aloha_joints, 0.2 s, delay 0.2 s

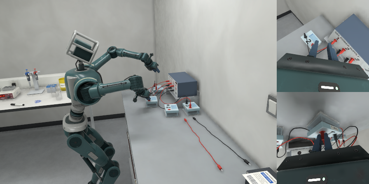R joints 102 23 -116 108 46 -41 74, 517 25 78, 56 44 -70, -61 79 0, 11. L joints 121 22 -121 76 77 -72 -94, 661 208 247, 61 36 -71, 51 -86 1, 30. Torso joints 367. Base. Camera 38 -1619 765, 22 91 -34, 96 -26 -6
[2.104, 0.384, -2.110, 1.334, 1.340, -1.265, -1.641, 0.27, 1.774, 0.407, -2.025, 1.881, 0.802, -0.714, 1.286, 0.10, 0.367, 0.000, 0.000, 0.000]

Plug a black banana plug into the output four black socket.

[2.104, 0.386, -2.111, 1.336, 1.339, -1.267, -1.638, 0.27, 1.778, 0.410, -2.024, 1.885, 0.805, -0.714, 1.285, 0.24, 0.367, 0.000, 0.000, 0.000]
